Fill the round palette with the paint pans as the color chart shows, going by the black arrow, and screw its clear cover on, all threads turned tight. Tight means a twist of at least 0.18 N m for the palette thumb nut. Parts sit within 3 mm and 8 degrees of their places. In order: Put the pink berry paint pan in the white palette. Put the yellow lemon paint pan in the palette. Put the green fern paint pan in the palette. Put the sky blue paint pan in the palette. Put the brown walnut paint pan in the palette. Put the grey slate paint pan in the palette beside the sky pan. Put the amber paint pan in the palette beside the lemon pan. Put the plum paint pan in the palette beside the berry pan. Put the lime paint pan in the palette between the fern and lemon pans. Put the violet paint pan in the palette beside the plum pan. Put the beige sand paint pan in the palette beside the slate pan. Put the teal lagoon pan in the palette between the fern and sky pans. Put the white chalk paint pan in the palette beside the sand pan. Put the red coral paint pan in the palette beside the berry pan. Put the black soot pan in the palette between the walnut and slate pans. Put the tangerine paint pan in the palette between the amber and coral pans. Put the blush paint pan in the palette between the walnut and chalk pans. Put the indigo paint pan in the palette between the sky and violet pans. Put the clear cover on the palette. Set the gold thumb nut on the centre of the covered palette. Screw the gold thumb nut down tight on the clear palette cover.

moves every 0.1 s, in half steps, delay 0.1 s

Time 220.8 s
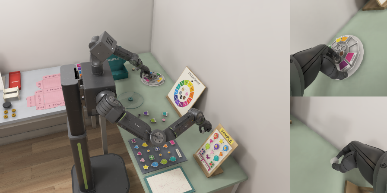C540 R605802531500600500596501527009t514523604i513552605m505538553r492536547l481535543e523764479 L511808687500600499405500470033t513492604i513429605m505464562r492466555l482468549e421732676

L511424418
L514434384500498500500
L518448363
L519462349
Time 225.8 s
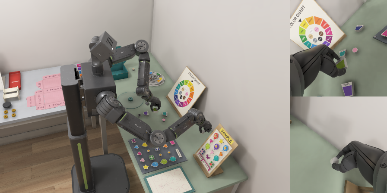C540 R605802531500600500596501527009t514523604i513552605m505538553r492536547l481535543e523764478 L529800581500600500406500466016t513482604i513442605m506464554r492466549l482466544e497710632

L530478651e394544650
L529486657e383564641
L527490659500500498500e379566620
L522492662500502498500e385546593
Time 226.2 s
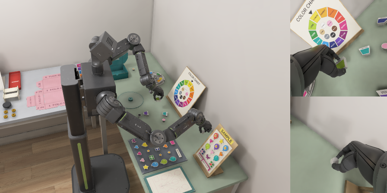C540 R605802531499600500596501527009t514523604i513552605m505538553r492536547l481535543e523764478 L535796605499600500405499467017t513482604i513442605m506463553r491465548l482465543e481713655

L516494659e393534572
L512494658e400530557
L508498659e412522543
L508502659e428514530
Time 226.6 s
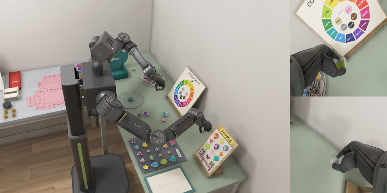C540 R605802531500600500596500527009t514523604i513552605m505538553r492536547l481535543e523764478 L538795631500600499405499468017t513482604i513442605m506463553r491465548l482465543e463720669

L508504659502502498500e440518522
L511504657e456518515
L511508657
L515512656500502500500
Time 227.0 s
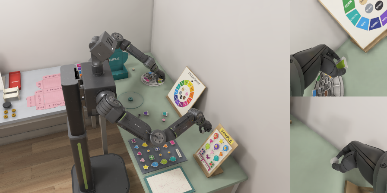C540 R605802531500600500596501527009t514523604i513552605m505538553r492536547l481535543e523764478 L540796657500600500405499469017t513482604i513442605m506463553r491465548l482465543e451723674

L517520655
L518530649502502498500
L519544637502502498500
L514554609
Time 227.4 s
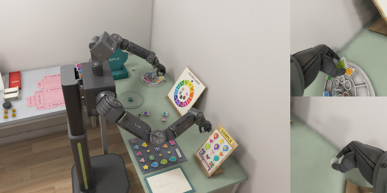C540 R605802531500600500596500527009t514523604i513552605m505538553r492536547l481535543e523764478 L543799683499600499405499470017t513482604i513442605m506463553r491465548l482465543e451726674

L510562571
L505554536t502488498i501512497r500499499l500500499
hold
hold
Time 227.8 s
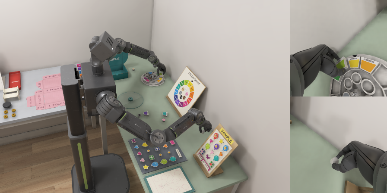C540 R605802531500600500596501527009t514523604i513552605m505538553r492536547l481535543e523764478 L545809697499600499404499471017t513482604i513442605m506463553r491465547l482465543e457733672

L499504496
hold
hold
hold
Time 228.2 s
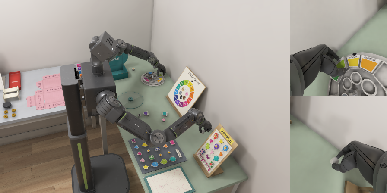C540 R605802531500600500596500527009t514523604i513552605m505538553r492536547l481535543e523764478 L545811698500600500404500471017t514482605i512442605m506463553r491464547l482465543e458734671

hold
Rt500512497 L499496494
hold
L499496494
Lt500488497r500499500
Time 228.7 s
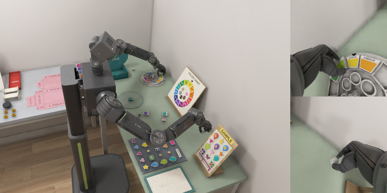C540 R605802531500600500596501527009t513523604i513552605m505538553r492536547l481535543e523764478 L545811697500600500404500471017t514482605i512442605m506463553r491464547l482465543e458734671

hold
hold
L496498497500504500500
L494500499500508498500
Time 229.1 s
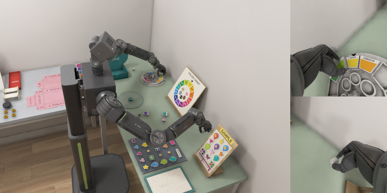C540 R605802531500600500596501527009t513523604i513552605m505538553r492536547l481535543e523764478 L545811697500600500404500471017t514482604i512442605m506463553r492464547l482465543e458734671

L494504499500508498500
L496508499
L496512497
L499510496
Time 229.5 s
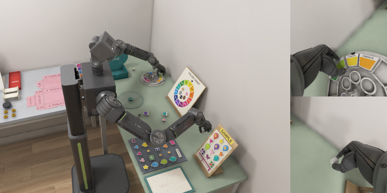C540 R605802531500600500596501527009t513523604i513552605m505538553r492536547l481535543e523764478 L544812697500600500403500474017t514482604i512442605m506463553r492464547l482465543e457735671

hold
L498502498t499488497
hold
hold
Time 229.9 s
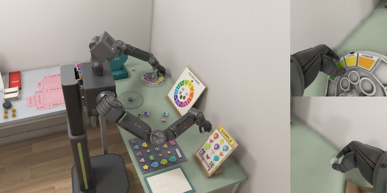C540 R605802531500600500596501527009t513523604i513552605m505538553r492536547l481535543e523764478 L545813697500600500403500475017t513482604i512442605m506463553r492464547l482465543e458736671

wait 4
L496500499
hold
hold
Lt500491498i502509498
Lt500497500i501503500
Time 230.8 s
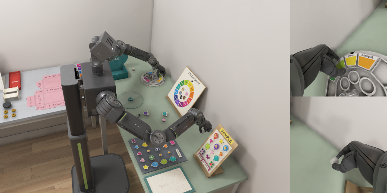C540 R605802531500600500596501527009t513523604i513552605m505538553r492536547l481535543e523764478 L545813697501600500403500475017t513482604i512442605m506463553r492464547l482465543e458736671

L498498500t500501500i500499500
Lt500501500
L498498498t500502500i500498500
Lt500502500i500498500
Lt500506500i500493500m500500501r500501501l500500501
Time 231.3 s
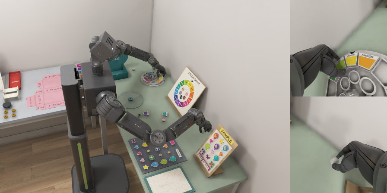C540 R605802531500600500596501527009t513523604i513552605m505538553r492536547l481535543e523764478 L544813697500600500403500475020t513483604i513440605m506463553r492464547l482465543e458737671

Lt500509500i500488500m500501505
Li500491500m500501506r500502505l500501503
Lm500501506r500501503l501502505
Lm500500505r500501506
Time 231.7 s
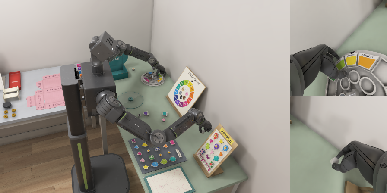C540 R605802531500600500596501527009t513523604i513552605m505538553r492536547l481535543e523764478 L544813697500600500403500475032t513491604i513430605m506464557r492465548l481465544e458736671

Ll500500502
Lr500501504l500500501
Lr500500502l500500501
Ll501501502
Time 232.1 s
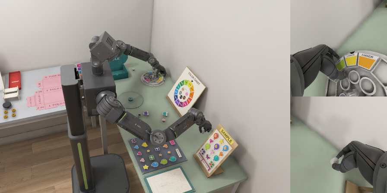C540 R605802531500600500596501527009t513523604i513552605m505538553r492536547l481535543e523764478 L544813697500600500403500475034t513493604i513429605m506464562r492466555l482467548e458736671

Rt502512497 L498492498l500500501
L498486498l500500501
L498478498l500500501e504486501
L496472497500502500500
L497458493500506500500
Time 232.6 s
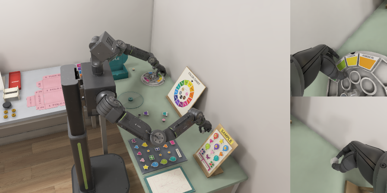C540 R605802531500600500596501527009t514523604i513552605m505538553r492536547l481535543e523764478 L544812698500600500403500475034t513493604i513429605m506464562r492466555l482467550e458736671

L495446487500514502500
L490432471500530500500
L483424454500548500500
L477428432500566500500
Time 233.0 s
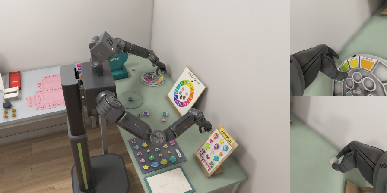C540 R605802531500600500596501527009t514523604i513552605m505538553r492536547l481535543e523764478 L544804696500600500402500481034t513493604i513429605m506464562r492466555l482467550e455732673

L474438417500576500500
L471454404500582500500e476494507
L468468397498584500500e485494503
L465480391498584502500e494498501
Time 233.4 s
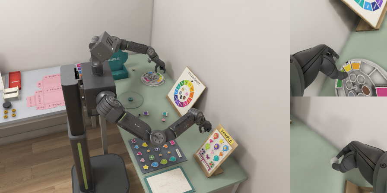C540 R605802531500600500596501527009t514523604i513552605m505538553r492536547l481535543e523765478 L540794684500600501402500520034t513493604i513429605m506464562r492466555l482467550e448730675

L466488389498584502500
L464496386498584502500
L466500387498584500500
L466500387498586500500
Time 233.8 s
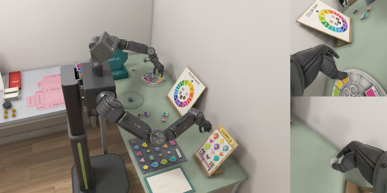C540 R605802531500600500596501527009t514523604i513552605m505538553r492536547l481535543e523765478 L535792667500600501421499562034t513493604i513429605m506464562r492466555l482467550e447730675

L466502389498586502500
L465502391498586502500
L467502391498584502500e550504484
L467500393500584502500e555502481
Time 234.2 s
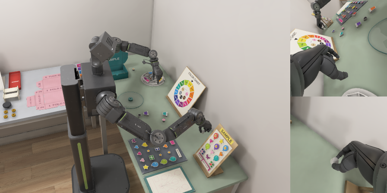C540 R605802531500600500596501527009t514523604i513552605m505538553r492536547l481535543e523765478 L530792649500600500458500591034t513493604i513429605m506464562r492466555l482467550e451732674

L467498393500584502500e560500478
L466498395500586502500e563500474
L468496395498586502500e572494468
L469494394498586500500e577476463
